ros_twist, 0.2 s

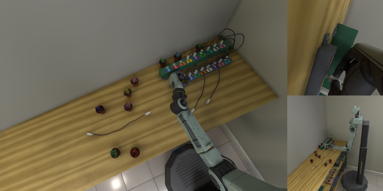R 664 -166 51, 26 -91 -34, 96 28 -2, 0, tips 21 42 128, 24 66 132, 8 54 76, -13 52 67. Base. Camera 347 191 840, 38 -8 -92, -45 -88 -11

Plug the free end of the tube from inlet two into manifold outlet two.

twist: {linear: {x: -0.014, y: 0.004, z: -0.017}, angular: {x: 0.00, y: 0.00, z: 0.00}}
gripper: {position: 0.000}
thumb: {thumb_x: 0.003, thumb_y: -0.002, thumb_z: 0.007}
index: {index_x: 0.000, index_y: 0.000, index_z: 0.000}
middle: {middle_x: 0.000, middle_y: 0.000, middle_z: 0.000}
ring: {ring_x: 0.000, ring_y: 0.000, ring_z: 0.000}
cmd_vel: {linear: {x: 0.000, y: 0.000}, angular: {z: 0.00}}
